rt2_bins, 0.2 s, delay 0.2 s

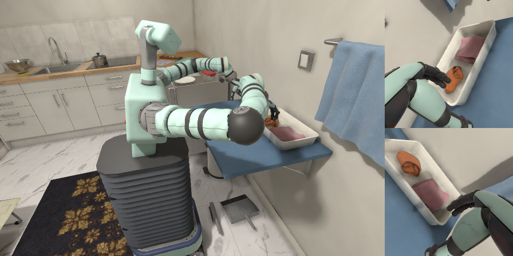R 521 -183 1016, 0 0 -100, 99 15 0, 69, tips 13 -1 104, 18 80 105, 3 80 105. L 520 66 1015, 0 0 -100, -91 41 0, 69, tips 12 2 105, 17 -79 105, 4 -80 106. Base. Camera 93 -826 1436, 15 84 -52, 98 -21 -7

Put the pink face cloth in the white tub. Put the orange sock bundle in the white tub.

1 128 128 128 128 128 128 38 128 128 128 128 128 128 128 128 128 128 128 128 128 128 128 37 128 128 128 128 128 128 128 128 128 128 128 128
